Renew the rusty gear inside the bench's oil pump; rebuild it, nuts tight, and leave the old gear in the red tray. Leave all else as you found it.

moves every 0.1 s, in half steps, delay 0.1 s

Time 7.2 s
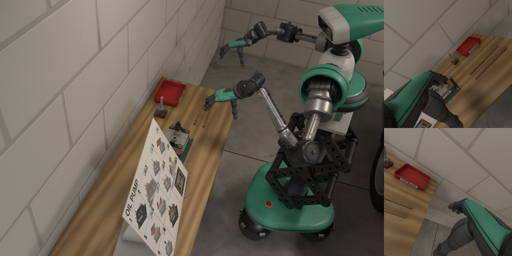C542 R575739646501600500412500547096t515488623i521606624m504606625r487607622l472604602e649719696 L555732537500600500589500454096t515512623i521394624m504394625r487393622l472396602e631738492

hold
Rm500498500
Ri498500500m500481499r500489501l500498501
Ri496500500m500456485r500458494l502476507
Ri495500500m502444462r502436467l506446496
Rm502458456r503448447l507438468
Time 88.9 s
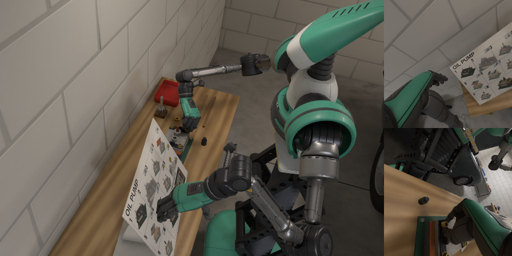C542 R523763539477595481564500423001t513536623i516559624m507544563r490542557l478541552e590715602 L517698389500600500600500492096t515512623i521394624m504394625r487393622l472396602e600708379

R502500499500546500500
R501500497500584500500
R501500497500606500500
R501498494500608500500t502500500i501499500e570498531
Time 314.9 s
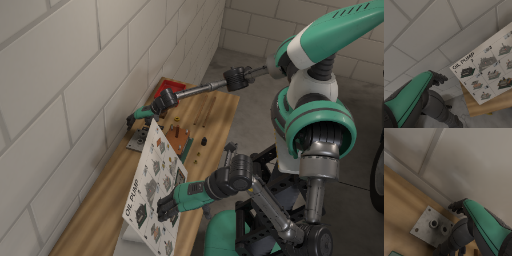C542 R477765537502600503404501527096t515487623i521605624m504606625r487607622l473604602e570718577 L518698389500600500600500492096t515512623i521394624m504394625r487393622l472396602e600708379

R573456484492498503500
R596492483491498504500
R603516483489500505500e565528548
R603532483488500503500
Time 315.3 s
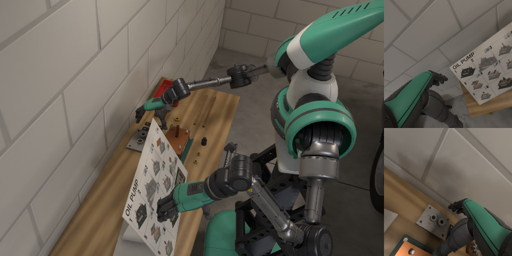C542 R489754533500600498404500526096t515487623i521605624m504606625r487607622l473604602e576720584 L518698389500600500600500492096t515512623i521394624m504394625r487393622l472396602e600708379

R597534484488500503500
R579532486492500503500
R559528488494500502500
R533522493
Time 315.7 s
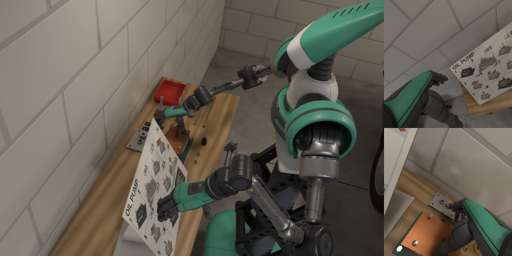C542 R508760530496599490404499527096t515487623i521605624m504606625r487607622l473604602e590725592 L518698389500600500600500492096t515512623i521394624m504394625r487393622l472396602e600708379

R513516498
R501510502
R500504500
hold
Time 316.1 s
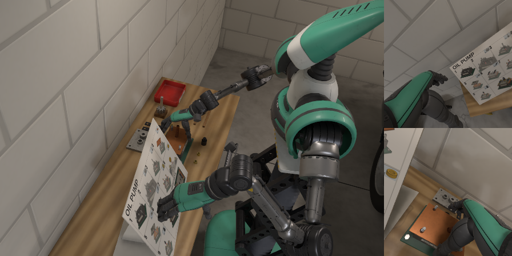C542 R512764529496599489404499527096t515487623i521605624m504606625r487607622l473604602e593726593 L518698389500600500600500492096t515512623i521394624m504394625r487393622l472396602e600708379

hold
R500500500
R500502500
R498510501
R498520501498500501500
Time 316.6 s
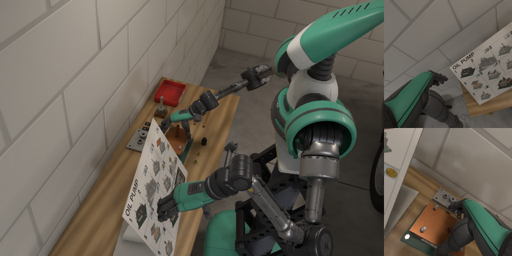C542 R512764529496599489404499527096t515487623i521605624m504606625r487607622l473604602e593726593 L518698389500600500600500492096t515512623i521394624m504394625r487393622l472396602e600708379

R500522500
R500520500
R500514500
R500512500
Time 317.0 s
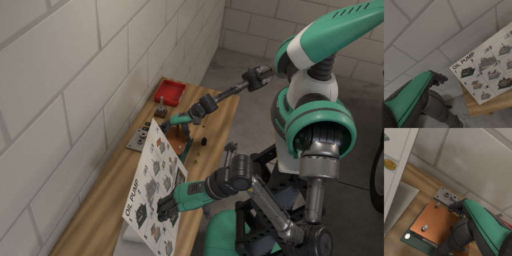C542 R512768529496599488404499527096t515487623i521605624m504606625r487607622l473604602e594727593 L518698389500600500600500492096t515512623i521394624m504394625r487393622l472396602e600708379

hold
hold
hold
Rt500510501i500495501m500493500r500494500l500496502
Ri500489501m500488500r500489500l500491505
